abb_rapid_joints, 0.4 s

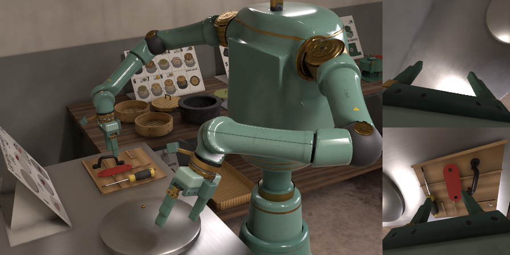R joints 72 58 -106 71 -100 66 -7, 441 -435 113, -3 11 -99, -1 -99 -11, 70. L joints 58 62 -60 106 -143 83 -51, 520 326 300, 47 -8 -88, -84 -37 -41, 110. Torso joints 472. Base. Camera 874 1126 913, -40 -82 -41, -89 46 -3
T_ROB_R: MoveAbsJ [72.4,57.9,-105.7,71.3,-100.2,66.0,-7.1], vmax, fine, tool0;
T_ROB_R: g_MoveTo 70.0;
T_ROB_L: MoveAbsJ [58.3,61.6,-59.5,106.1,-143.4,82.8,-51.4], vmax, fine, tool0;
T_ROB_L: g_MoveTo 110.0;
Set_torso [472.5];
Set_base [0.0,0.0,0.0];

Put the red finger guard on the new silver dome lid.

T_ROB_R: MoveAbsJ [69.4,55.6,-106.9,66.2,-104.4,61.5,-4.2], vmax, fine, tool0;
